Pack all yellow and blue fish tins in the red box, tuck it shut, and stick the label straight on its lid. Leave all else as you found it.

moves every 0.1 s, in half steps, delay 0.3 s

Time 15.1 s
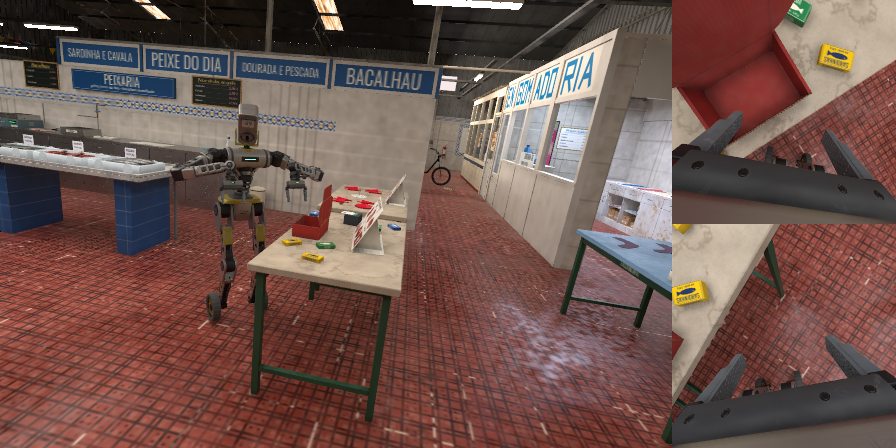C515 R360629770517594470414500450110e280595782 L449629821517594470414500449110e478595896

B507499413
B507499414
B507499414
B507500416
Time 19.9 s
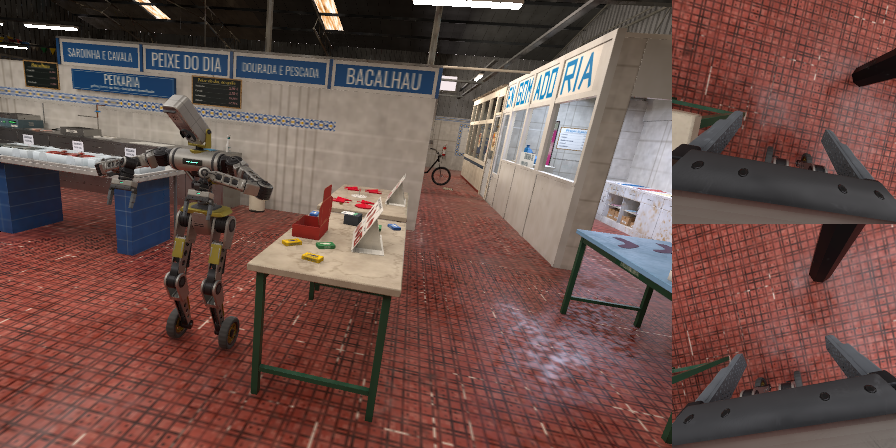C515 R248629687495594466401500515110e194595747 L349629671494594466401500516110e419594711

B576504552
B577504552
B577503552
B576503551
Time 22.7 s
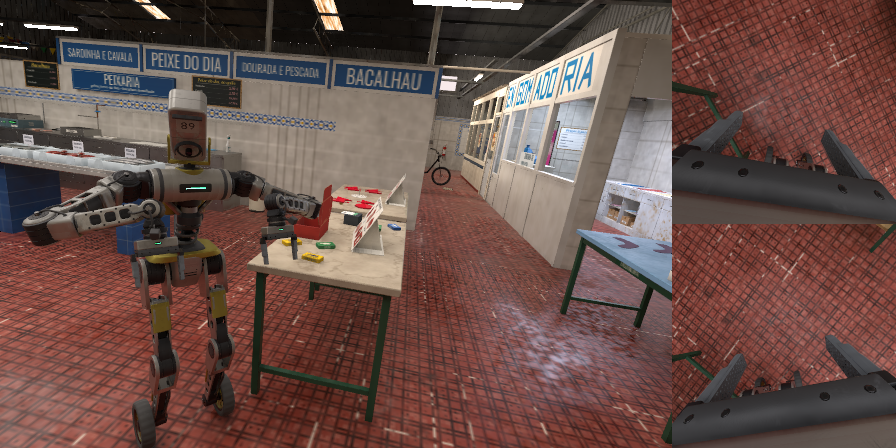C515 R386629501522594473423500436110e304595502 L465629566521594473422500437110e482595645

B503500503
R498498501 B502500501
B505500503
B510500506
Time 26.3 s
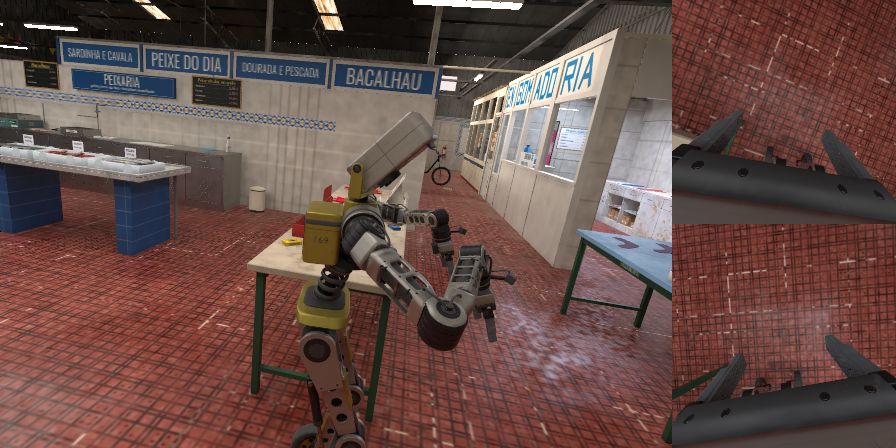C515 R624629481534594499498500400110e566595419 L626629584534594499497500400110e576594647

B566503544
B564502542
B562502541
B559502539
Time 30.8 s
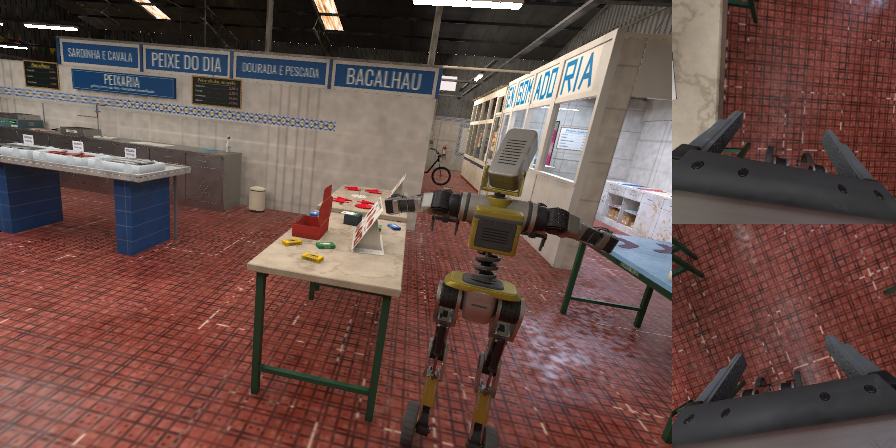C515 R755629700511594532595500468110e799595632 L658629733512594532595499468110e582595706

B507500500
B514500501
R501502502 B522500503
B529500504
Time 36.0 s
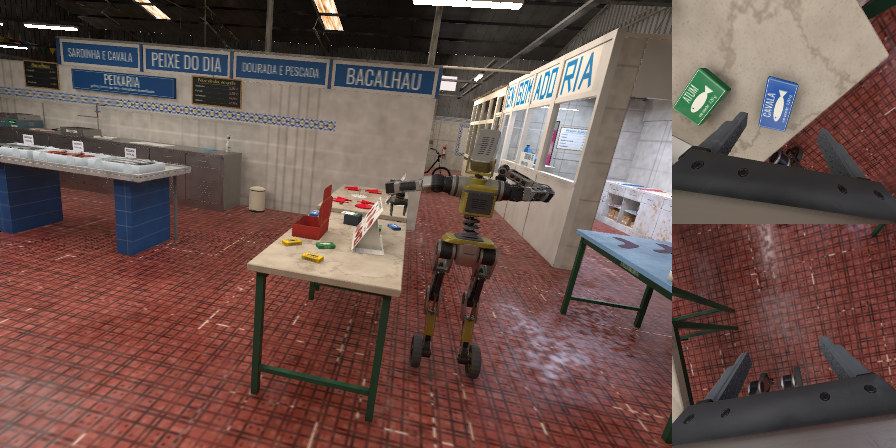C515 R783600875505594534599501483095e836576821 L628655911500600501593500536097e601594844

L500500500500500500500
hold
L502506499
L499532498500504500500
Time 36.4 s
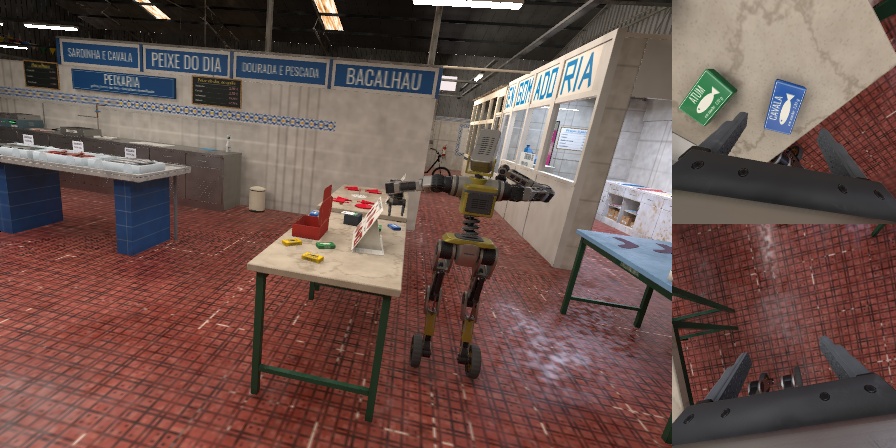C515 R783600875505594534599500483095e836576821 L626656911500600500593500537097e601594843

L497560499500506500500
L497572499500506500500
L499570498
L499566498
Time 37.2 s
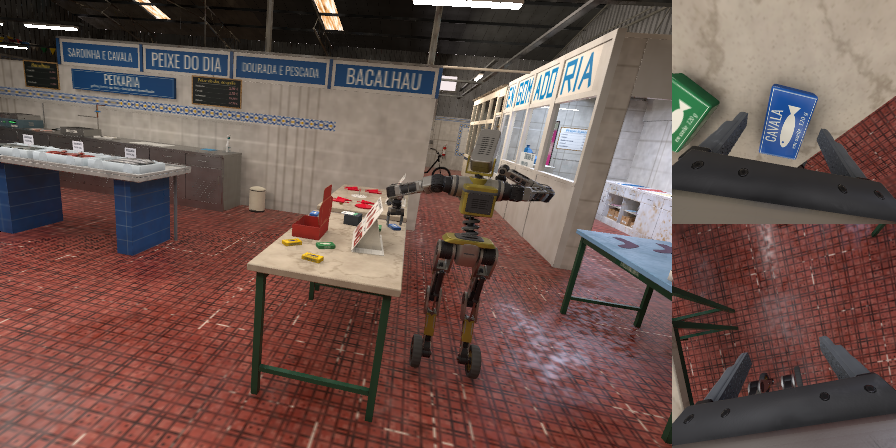C515 R783600875505594534599500483095e836576821 L626675910500600499594500534097e604600844

L500500500500500500460
L500500500500500500460
L500500500500500500460
L500500500500500500460
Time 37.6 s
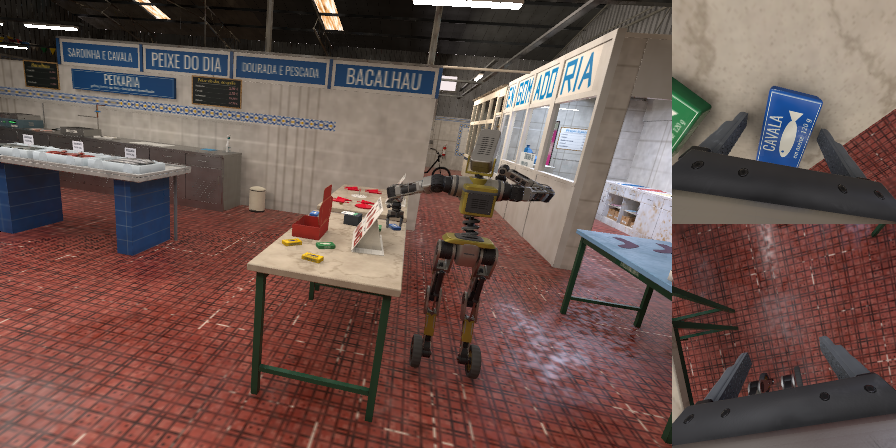C515 R783600875505594534599500483095e836576821 L625678910500600500594500534085e605601845

L500500500500500500490
L500500500500500500490
L500500500500500500490
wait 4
L500458500
L503418501501502502500
L515400503503504501500
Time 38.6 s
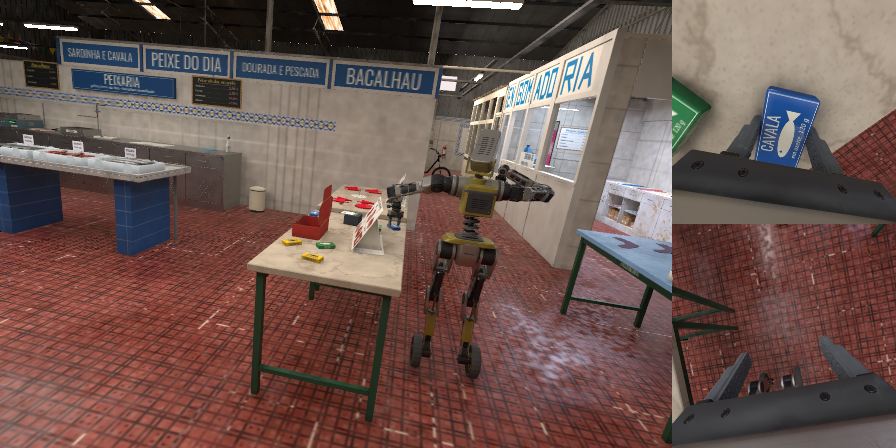C515 R783600875505594534599500483095e836576821 L626678910500600500594500534059e605602845

L531406503504506500500
L551412506507512501500
L567420506510516501500
L577424507512518500500
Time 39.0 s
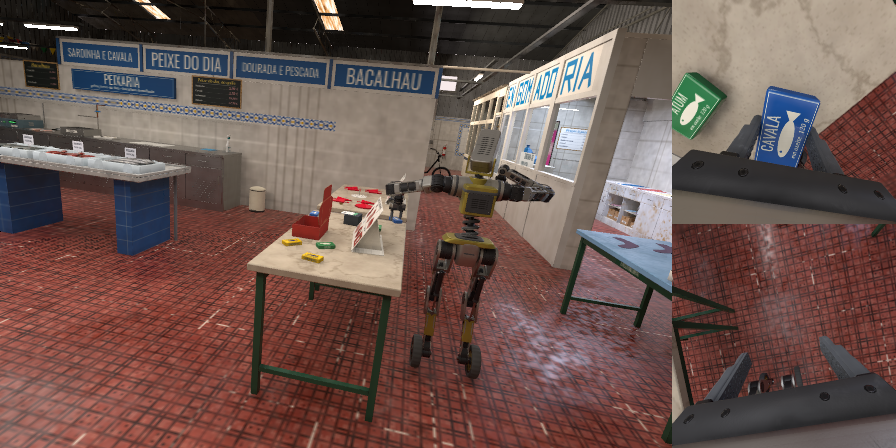C515 R783600875505594534599500483095e836576821 L628662910500600501595500532059e602597843

L579424506513518499500
L578422500512518500500
L577424494512518500500
L575424486512518500500e513484523
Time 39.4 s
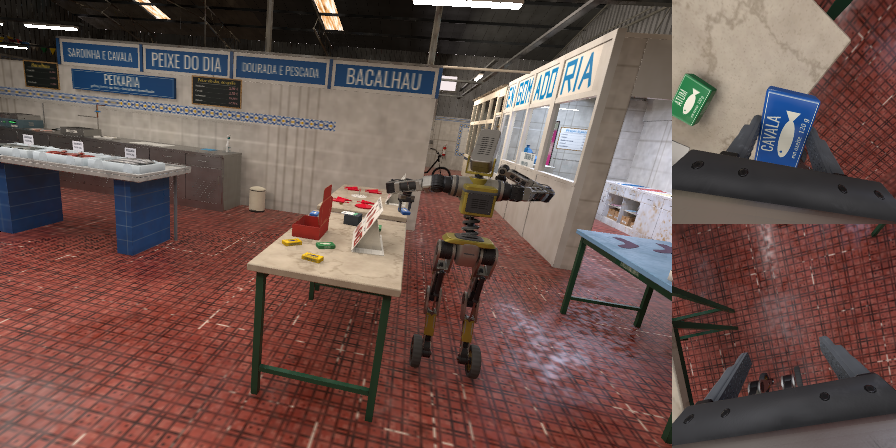C515 R783600875505594534598500483095e836576821 L642645912500600509598498521059e603593846

L571424476512520500500
L568422469513520502500
L565424461513518499500
L563424456513518499500
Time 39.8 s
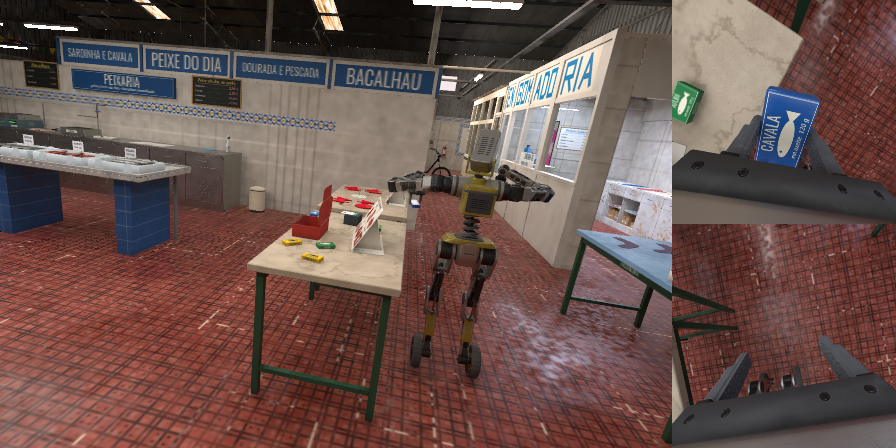C515 R783600875505594534599500483095e836576821 L658629910501598519600498507059e606591851

L562424452512518500500e516460525
L560426451512518500500e516440525
L553434455510516501500e517434523
L534458470505510502500e513456516
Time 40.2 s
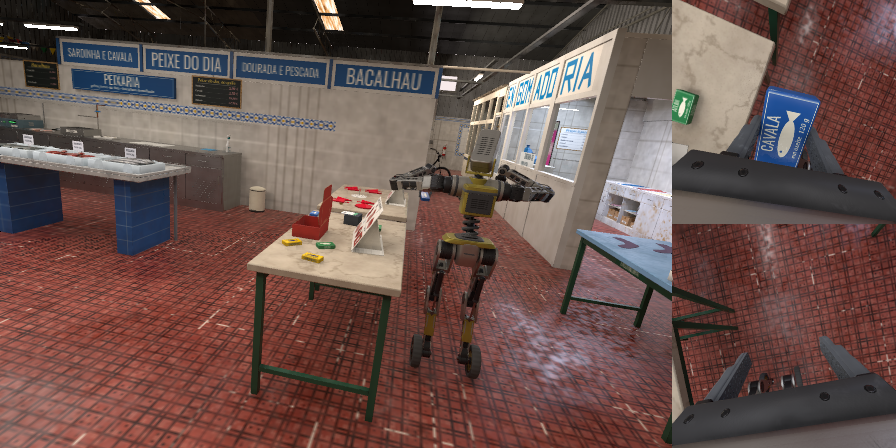C515 R783600875505594534599500483095e836576821 L674610900504596529600499491059e611585858

L516480487502504499500e508478507
L503494498
hold
L500500500
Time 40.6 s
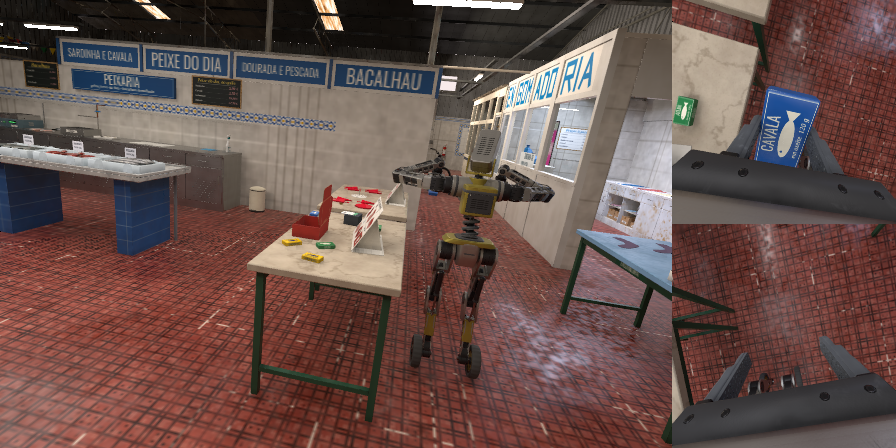C515 R783600875505594534598500483095e836576821 L682601893505594534599501483059e613576861

hold
hold
B500500498
B500500494
B500500489
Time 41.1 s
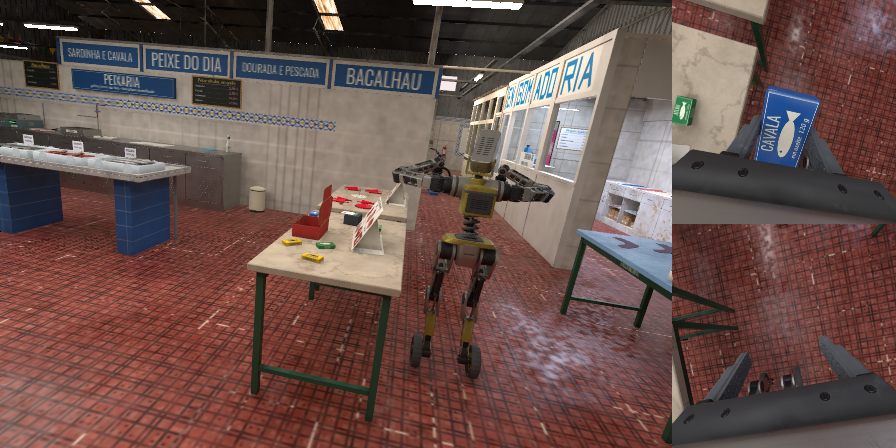C515 R783600875505594534599500483095e836577821 L682600893506594533599500483059e613575861

B500500485
B500500480
B500500476
R502500499 B500500471
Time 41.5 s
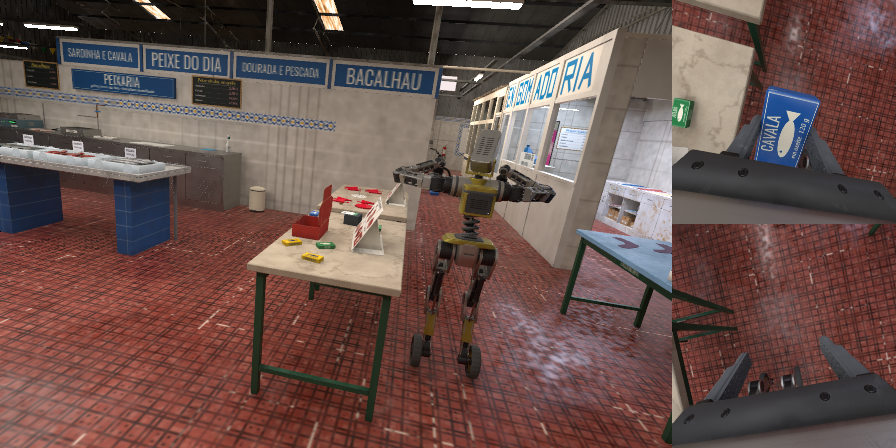C515 R785600873506594533598500480095e837577817 L685600894507594533598500480059e615575864

B500500467
L503498501500502500500 B500500463
B500500460
B500500456
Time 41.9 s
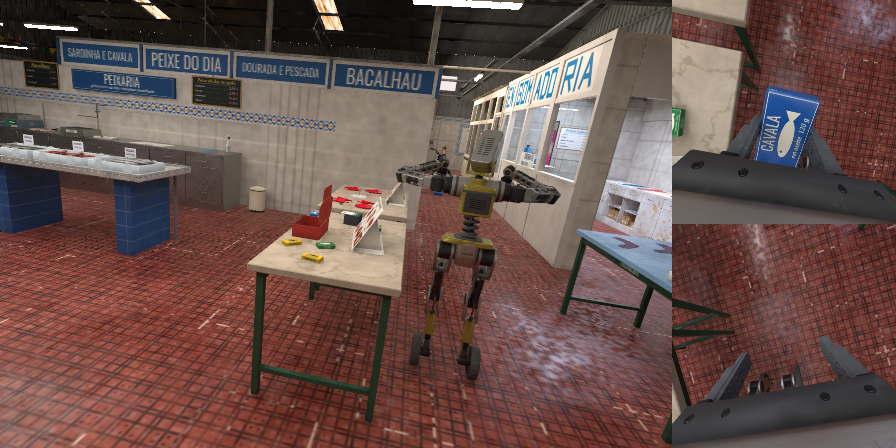C515 R793600867509594533596500472095e840577807 L695600896510594533596500472059e623575872

B500500451
B500500447
B500500444
B500500441
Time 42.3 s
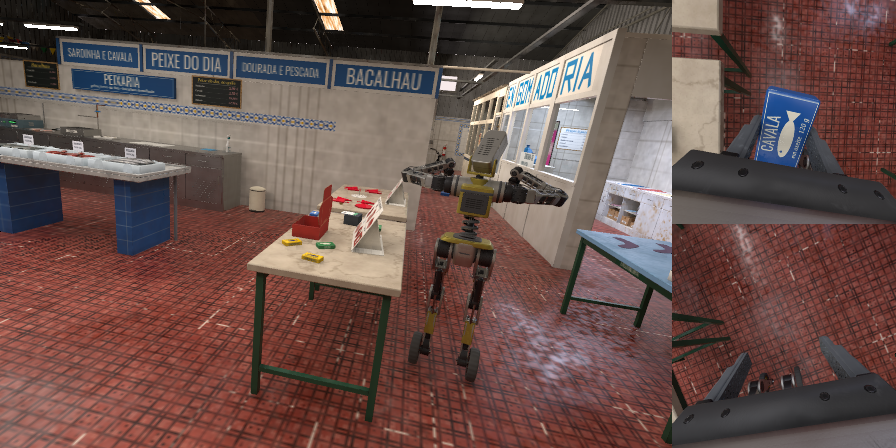C515 R802600857513594532592500461095e841577795 L708600898513594531592500461059e632575880

B500500437
R501500497 B500500434
B500500431
B500500429
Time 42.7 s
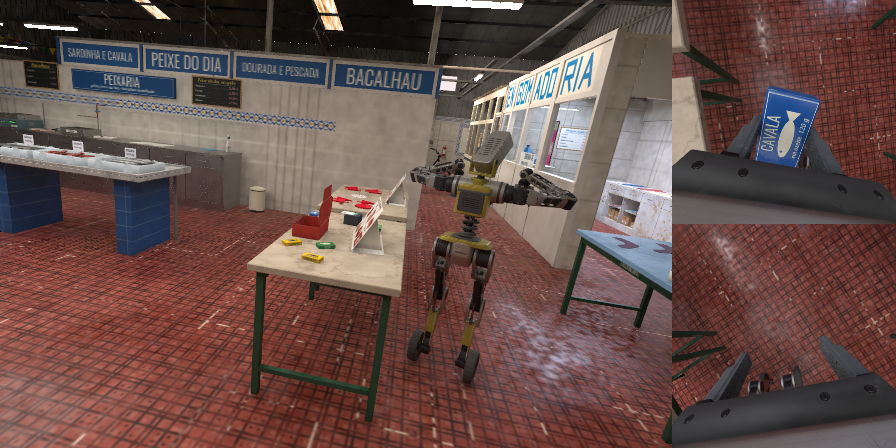C515 R815600839519594529583501444095e841577767 L730600897519594528583500444059e654575895

L502500499502500499500 B500500426
B500500424
B500500421
B500500420
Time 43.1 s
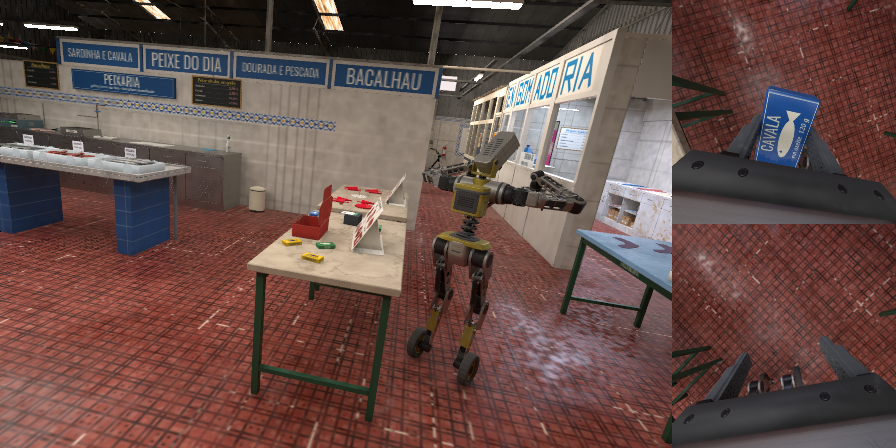C515 R824600819524594525571501430095e837577747 L751600892524594524571500429059e673575903

B500500418
B500500416
B500500414
B500500414
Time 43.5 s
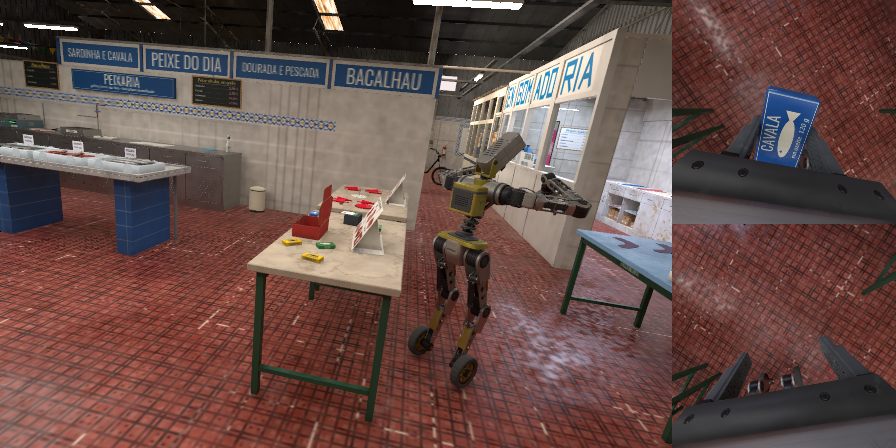C515 R829600792529594518553501415095e826577719 L776600879529594518552500415059e702575909

B500500413
B500500412
B500500412
B500500412
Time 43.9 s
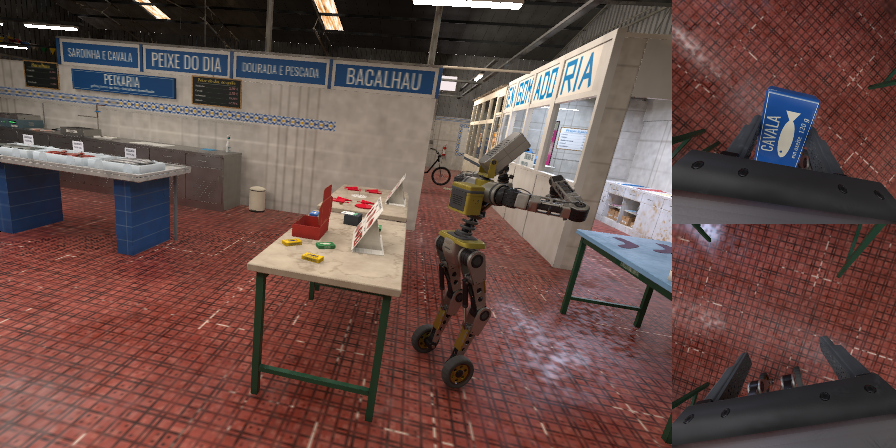C515 R828600762532594510529501404095e806577693 L799600860533594510529500404059e735575908

B500500412
B500500412
B500500412
B500500413
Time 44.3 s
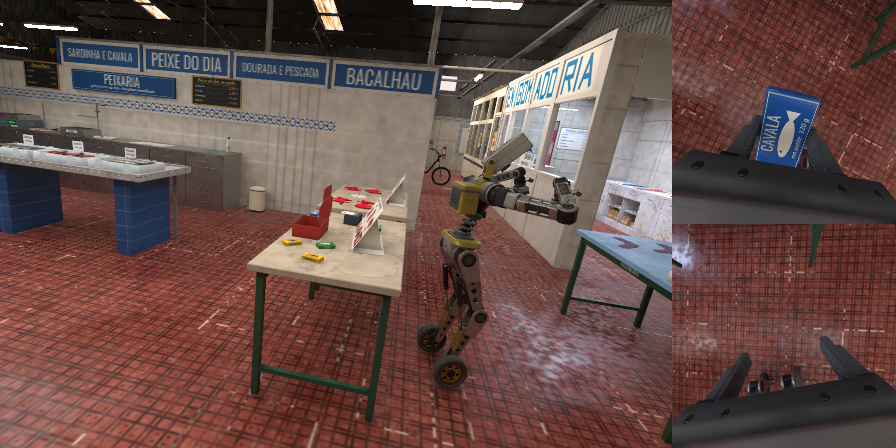C515 R819600733534594502503501400095e780577672 L817600835534594501503500400059e767575898

B500500414
B500500415
B500500416
B500500418
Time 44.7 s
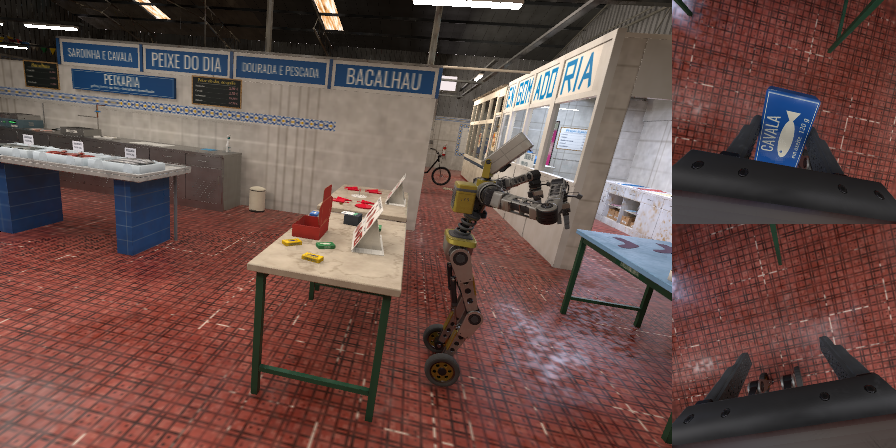C515 R802600707533594493477501403095e749577659 L827600807533594492477500403059e796575880

B500500420
B500500423
B500500425
B500500427
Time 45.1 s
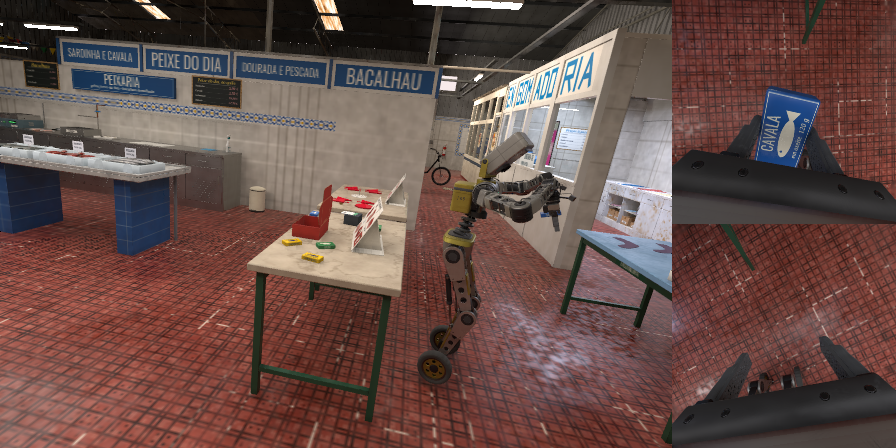C515 R778600686530594484451501413095e709577654 L829600775530594483451500413059e822575850

B500500429
B500500432
B500500435
L499498503 B500500439
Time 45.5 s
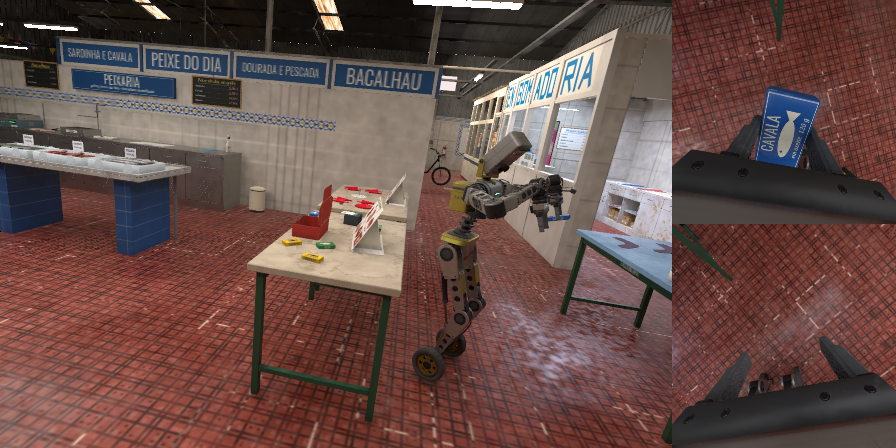C515 R758600675526594478435501424095e688577656 L826600752526594477435500424059e832575831

B500500442
B500500445
B500500449
B500500453
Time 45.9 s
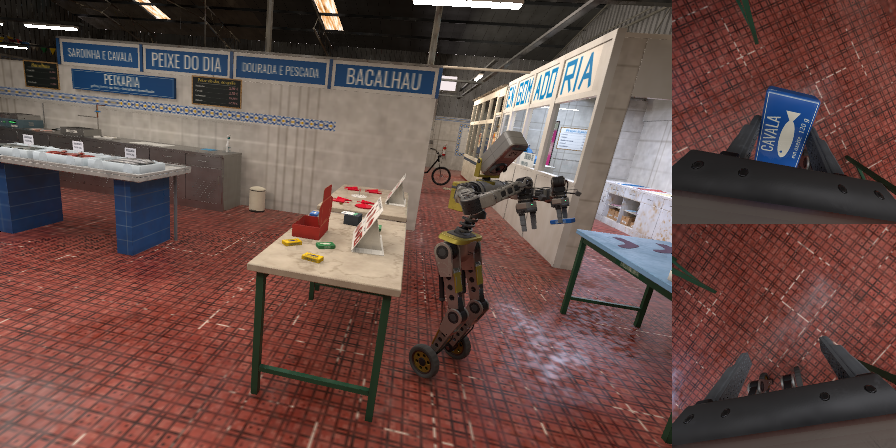C515 R737600668522594474422501438095e664577664 L818600732521594473421500438059e839575807

R502500499 B500500457
B500500461
B500500465
R501500502 B500500469
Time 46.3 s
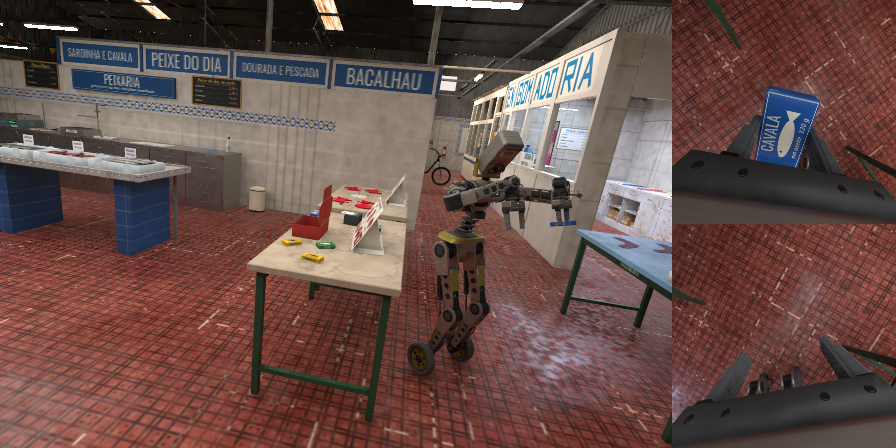C515 R720600666517594471413501450095e646577673 L809600717517594470413500450059e842575788

L501500502 B500500473
B500500477
B500500482
R502500499 B500500486
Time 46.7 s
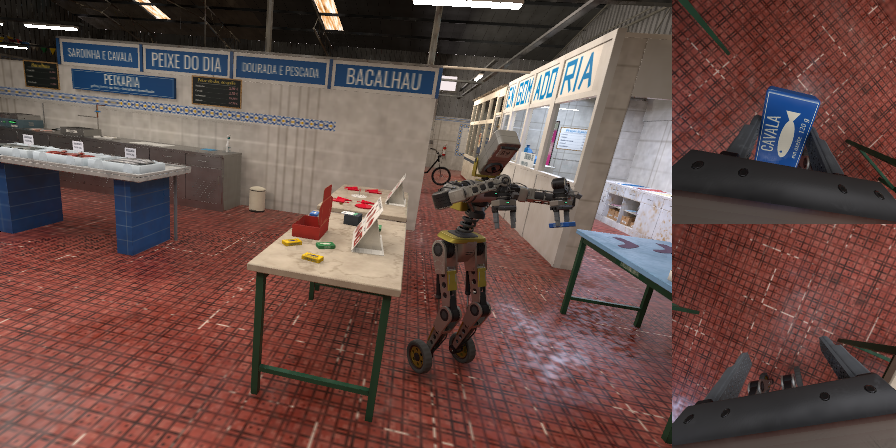C515 R708600666514594469409501459095e635577681 L802600708514594468409500460059e841575774

B500500491
B500500495
B501500498
B504500498
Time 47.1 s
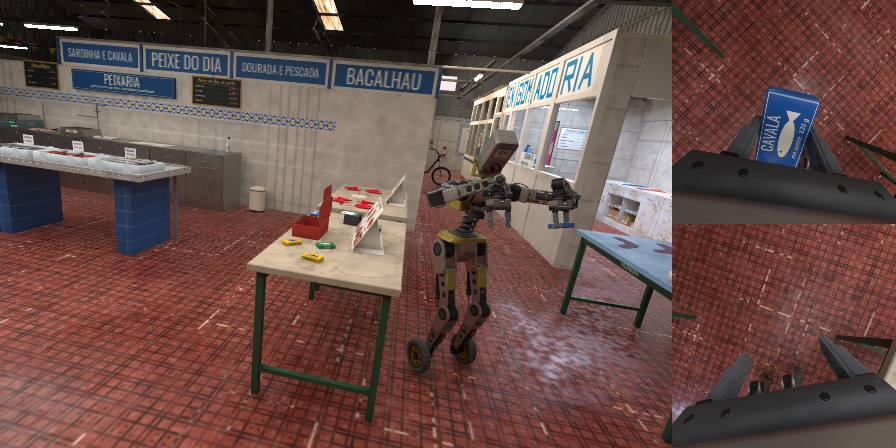C515 R703600667513594468407501464095e629577686 L798600703512594468407500465059e841575766

R500500500 B507500495
L502500499 B511500492
B515500490
B519500487
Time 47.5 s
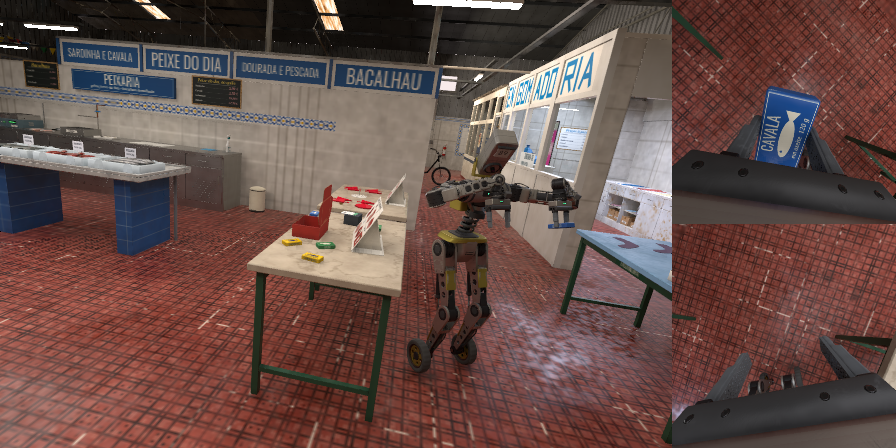C515 R702600665512594468406500465095e629577685 L798600701512594467406500465059e841575764

B522499484
B525499482
B528499480
B532500478
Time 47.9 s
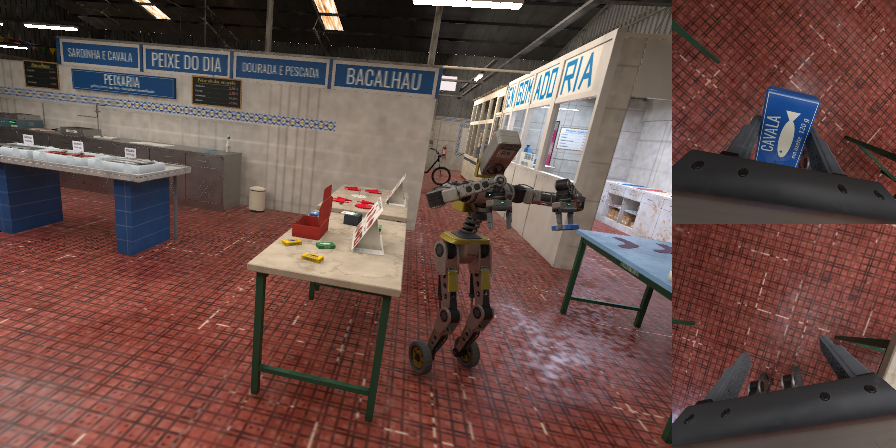C515 R701600660511594468405500468095e628577683 L798600693511594467405500468059e843575756

R500500500 B536500475
L499500498 B539499473
B542498470
R497500499 B545498468
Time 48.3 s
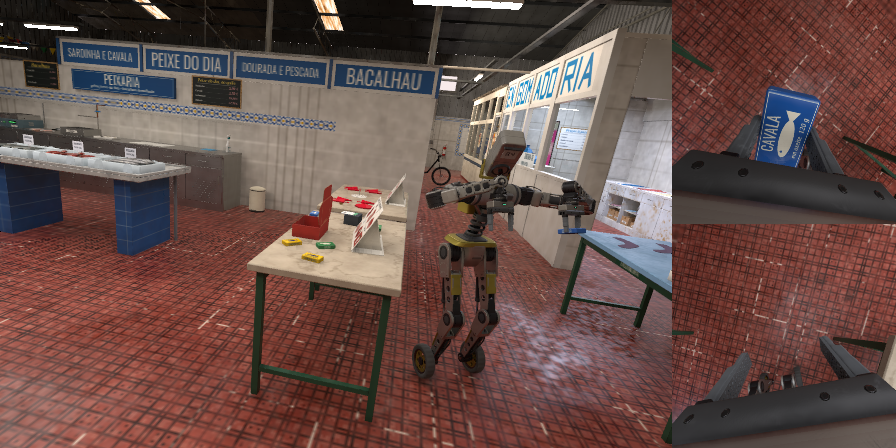C515 R697600647509594467403500475095e626577675 L796600673508594466403500475059e845575731

B548499466
B550499465
B553498463
B556498460
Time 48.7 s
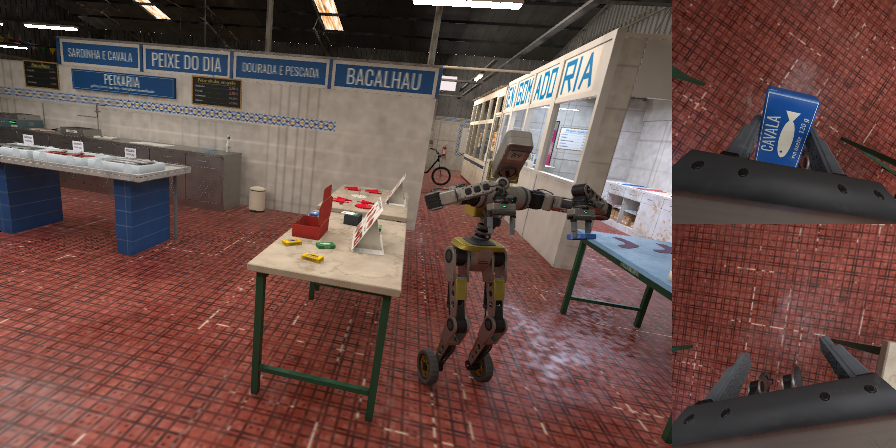C515 R690600633506594466401500483095e623577668 L792600651506594466401500483059e846576708

B558498458
B561498457
L500498500 B563497456
B565497454
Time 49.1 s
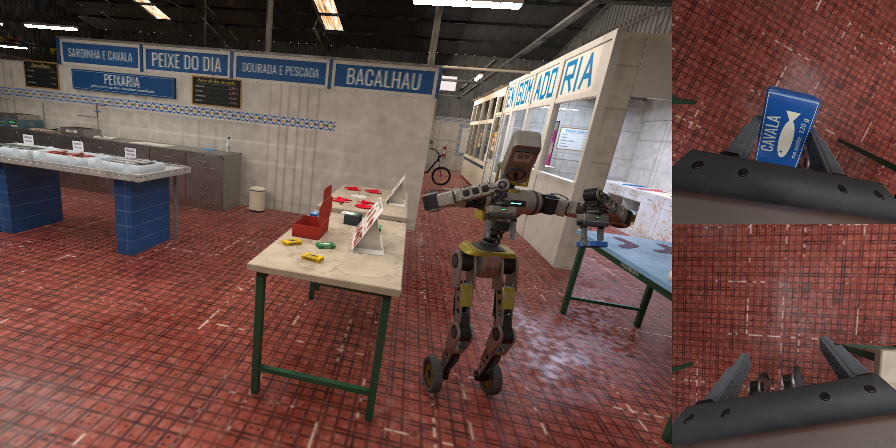C515 R681600615502594466400501494095e618577657 L783600620502594465400500495059e844576673

B567497453
B569497452
B570497450
B571497449
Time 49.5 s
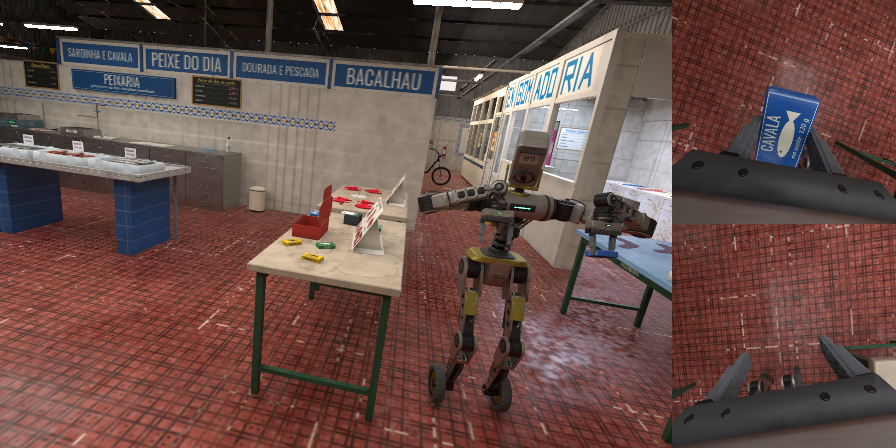C515 R667600595498594466400501508095e610577645 L769600586497594466400500508059e836575631

B573496448
B574496448
B575496447
B576497447
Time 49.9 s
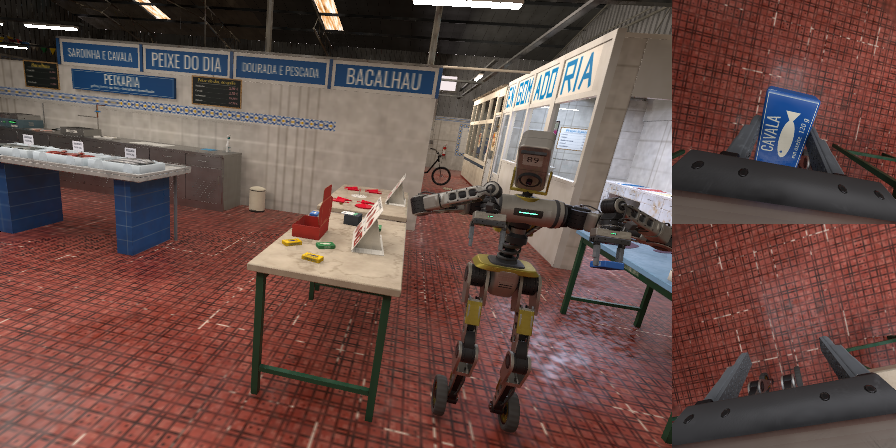C515 R648600575493594467403500523095e600577633 L748600551492594466403500523059e821575585

B577497446
B577496445
B577496445
B577496446
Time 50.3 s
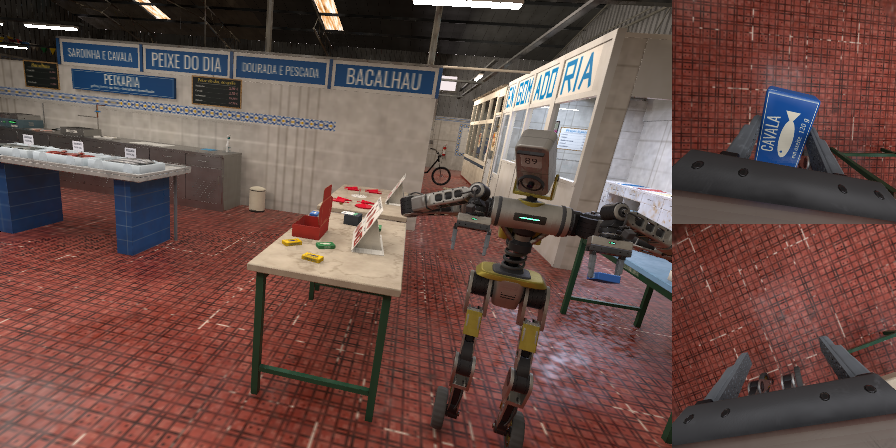C515 R622600554487594469408500540095e583577620 L716600513486594468408500540059e790575529

B577496446
B577496445
B577496445
B576496446
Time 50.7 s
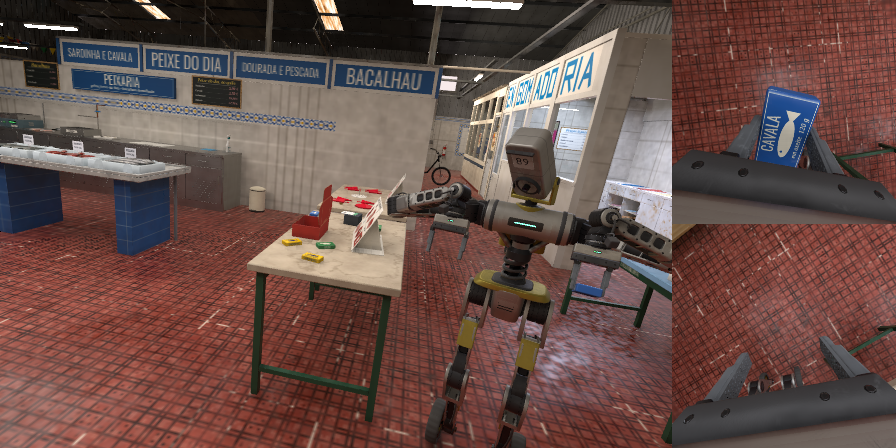C515 R599600542482594471415500552095e571577613 L686600488482594471415500553059e766575497

B575497447
B574497448
B573497449
B572497449
